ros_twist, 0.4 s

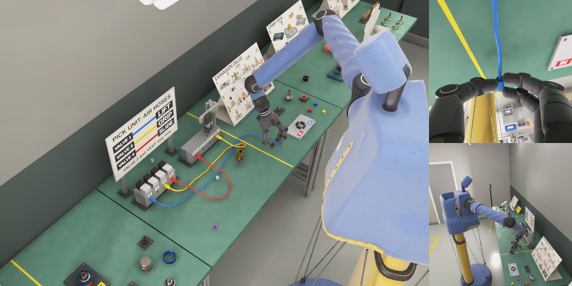R 390 -557 56, -44 14 -89, -59 -79 16, 7, tips 0 -16 159, 15 13 159, -15 14 160. Camera 312 1094 1699, 17 -68 -71, -97 -24 0

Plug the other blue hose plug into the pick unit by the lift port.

twist: {linear: {x: 0.014, y: 0.010, z: 0.028}, angular: {x: 0.00, y: 0.00, z: -0.02}}
gripper: {position: 0.000}
thumb: {thumb_x: 0.000, thumb_y: -0.007, thumb_z: 0.005}
index: {index_x: 0.000, index_y: 0.005, index_z: 0.005}
middle: {middle_x: 0.000, middle_y: 0.005, middle_z: 0.005}
